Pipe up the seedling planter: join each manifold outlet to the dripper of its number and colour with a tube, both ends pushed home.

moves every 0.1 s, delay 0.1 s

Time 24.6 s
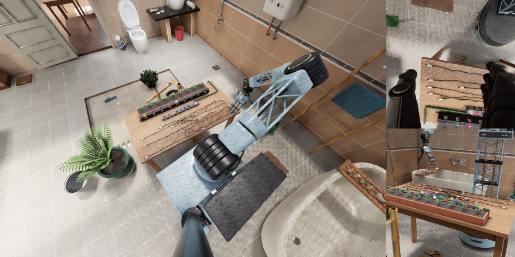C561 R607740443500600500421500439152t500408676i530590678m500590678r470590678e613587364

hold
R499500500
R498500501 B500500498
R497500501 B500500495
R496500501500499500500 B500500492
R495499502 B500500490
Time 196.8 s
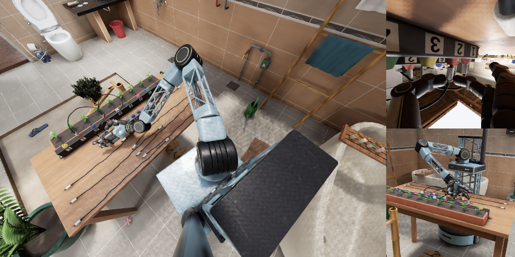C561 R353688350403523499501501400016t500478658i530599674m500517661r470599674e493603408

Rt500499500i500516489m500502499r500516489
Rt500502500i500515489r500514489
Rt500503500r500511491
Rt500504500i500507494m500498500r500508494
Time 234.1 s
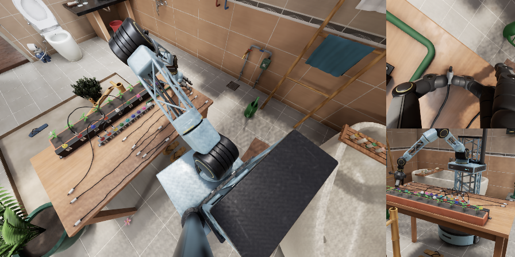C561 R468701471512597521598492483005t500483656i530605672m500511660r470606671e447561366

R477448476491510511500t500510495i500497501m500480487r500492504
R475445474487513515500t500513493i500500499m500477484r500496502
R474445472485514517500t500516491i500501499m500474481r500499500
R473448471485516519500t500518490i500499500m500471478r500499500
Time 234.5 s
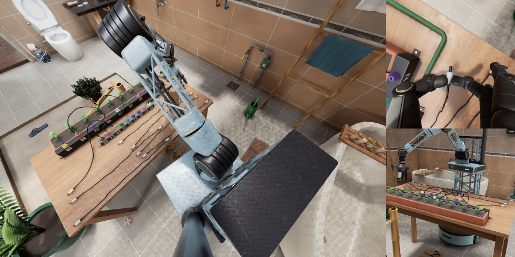C561 R458681461499599510596503471005t500482656i530598676m500511660r470597676e451547358

R470452468484516520500t500520487i500497501m500468474
R465458463483517521500t500522486m500465471
R463463461482517521500i500497501r500498500
R461470458482517522500
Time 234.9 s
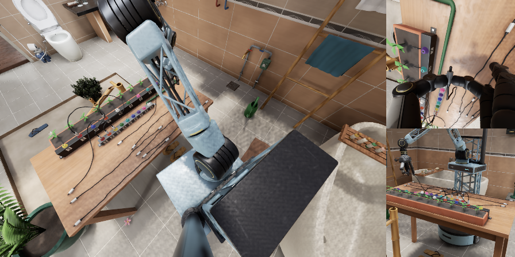C561 R445661447473596493583520447005t500483656i530596676m500511660r470596676e462535353

R459477455482518523500
R457486453482518523500
R455492451483518522500
R454498451483517522500
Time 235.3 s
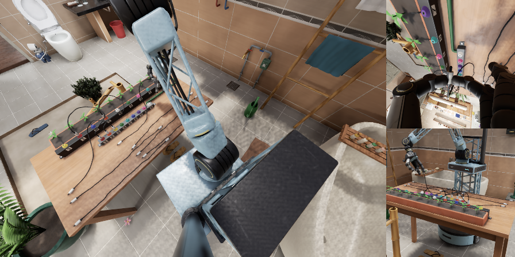C561 R427651429442580483558526423005t500483656i530594676m500511660r470594676e470526348

R454500450483517522500
R455502451484517521500
R454503450485516520500
R453504449485515519500
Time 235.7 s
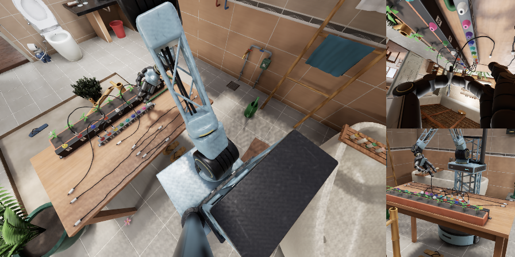C561 R407650408418555485530520407005t500483656i530594676m500511660r470594676e473523345

R454506450486515518500
R454511451488513516500
R456519452490511514500e466522503
R459532457494506509500
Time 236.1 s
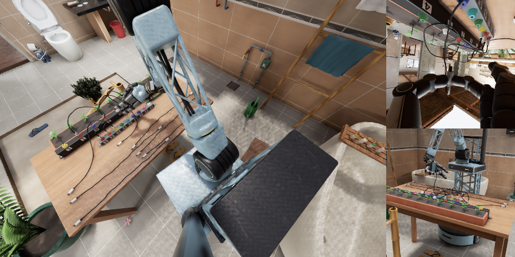C561 R388652388405530496506506400005t500483656i530594676m500511660r470594676e467526345

R464542463
R474552473
R484558483
R492552491
